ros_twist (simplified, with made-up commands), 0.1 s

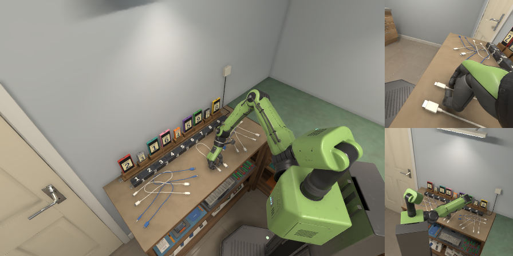R 350 -330 1, -26 25 -93, 69 73 0, 6, tips 18 32 106, 18 62 108, 6 44 74, -10 40 66. Base. Camera 344 355 1041, 15 -68 -72, -98 -19 -3

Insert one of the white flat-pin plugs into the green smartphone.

twist: {linear: {x: -0.001, y: 0.001, z: -0.017}, angular: {x: -0.05, y: -0.04, z: 0.02}}
gripper: {position: 0.006}
thumb: {thumb_x: 0.000, thumb_y: 0.000, thumb_z: 0.000}
index: {index_x: 0.000, index_y: 0.000, index_z: 0.000}
middle: {middle_x: 0.000, middle_y: 0.000, middle_z: 0.000}
ring: {ring_x: 0.000, ring_y: 0.000, ring_z: 0.000}
cmd_vel: {linear: {x: 0.000, y: 0.000}, angular: {z: 0.00}}
